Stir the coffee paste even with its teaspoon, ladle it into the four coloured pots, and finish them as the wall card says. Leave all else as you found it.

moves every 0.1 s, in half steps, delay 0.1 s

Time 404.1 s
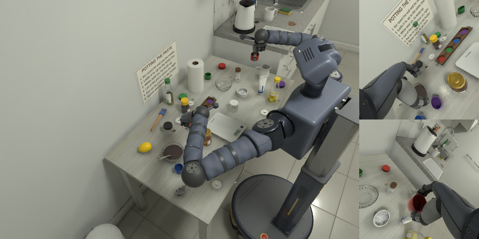C547 R602723587500600500528500596043t516518624i524577626m506576625r490543556l478542551e675690559 L499748467501600500560500420066t515494625i524412626m507413625r490460566l479460559e500699368

R495500496500498500500 L498500496 B500500551
B500500560
R498498499 L500500497 B500500567
Rt500516497 B500500573
B500500576
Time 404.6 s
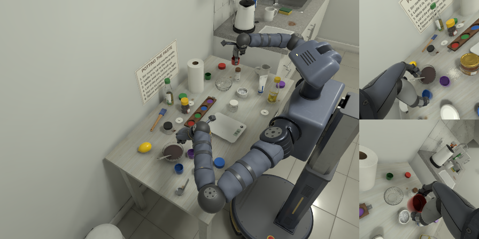C547 R569723578500600500507500600043t516518624i524577626m506576625r490543556l478542551e649690566 L494748439501600500576500435066t515494625i524412626m507413625r490460566l479460559e515699344

B500500579
B500500580
B500500580
B500500576
B500500571
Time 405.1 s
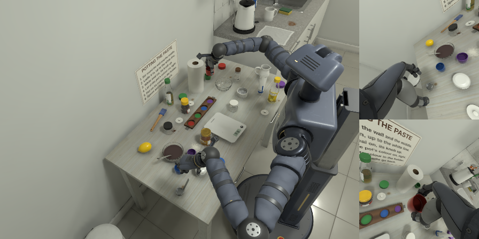C547 R528723554500600500478500597043t515519624i524577626m506576625r490543556l478542551e608690566 L497748399501600500591500459066t515494625i524412626m507413625r490460566l479460559e544699315

B500500565
B500500557
B500500547
R502500501 B500500536
L500498503 B500500526
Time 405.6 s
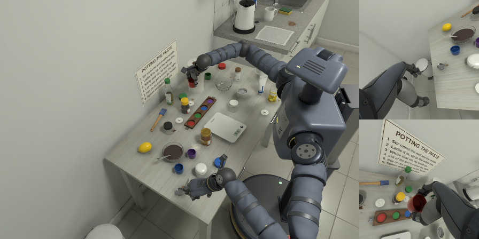C547 R503723530500600500458500591043t515519624i524577626m506576625r490543556l478542551e577690558 L506748372500600501598500479066t515494625i524412626m507413625r490460566l479460559e571699299

R502500504 B500500514
R502500504 L499500504
Rt502515497i498491498m500493499
L499500502
hold
